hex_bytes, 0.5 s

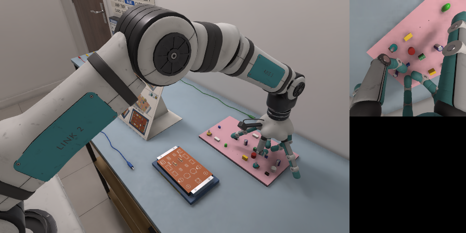R 266 561 513, 0 100 0, 78 1 62, 14, tips 0 -15 132, 113 -37 129, 9 12 133, -9 13 132, -113 -37 129. Base. Camera 1403, -4 61 79, 100 7 0

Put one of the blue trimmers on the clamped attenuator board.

80B80E84380680081DE95800800800800800800800800800800800800800800800800800800
